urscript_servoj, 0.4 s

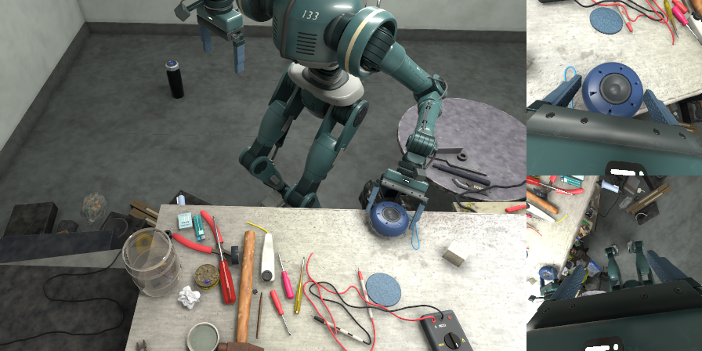R joints 129 4 -98 73 -51 97 -111, 414 40 1177, 0 0 -100, 0 -100 0, 110. L joints -50 20 53 130 52 -53 -2, 252 521 839, 68 23 -70, 34 -94 2, 110. Torso joints 365. Camera 898 690 1699, -44 -46 -77, -73 69 1
servoj([2.2531, 0.0692, -1.7019, 1.2705, -0.8969, 1.7006, -1.9419]) # right
rq_move(0) # right
servoj([-0.8807, 0.3566, 0.9268, 2.2612, 0.9054, -0.9333, -0.0263]) # left
rq_move(0) # left
set_torso([0.365])

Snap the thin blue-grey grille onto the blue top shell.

servoj([2.2529, 0.0702, -1.7022, 1.2730, -0.8972, 1.6993, -1.9412]) # right
servoj([-0.5715, 0.8239, 0.8853, 2.0167, 1.0094, -1.5604, 0.0491]) # left
